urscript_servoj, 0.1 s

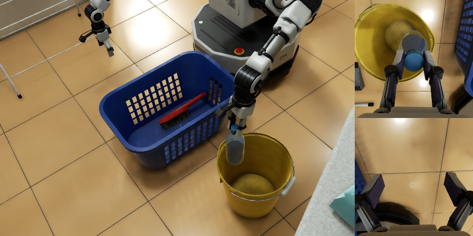R joints 119 0 67 0 -51 0, 679 -248 294, 0 0 -100, 0 -100 0, 96. L joints 148 46 76 -38 -56 -14, 571 594 425, 21 -1 -98, -4 -100 0, 30. Torso joints 21. Camera 1089 1188 1467, -29 -57 -77, -82 56 -11
servoj([2.0717, 0.0004, 1.1734, -0.0009, -0.8958, 0.0003]) # right
rq_move(0) # right
servoj([2.5834, 0.8055, 1.3283, -0.6616, -0.9776, -0.2514]) # left
rq_move(175) # left
set_torso([0.021])

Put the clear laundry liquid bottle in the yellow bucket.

servoj([2.5113, 0.8456, 1.3500, -0.6847, -0.8814, -0.2621]) # left
rq_move(255) # left
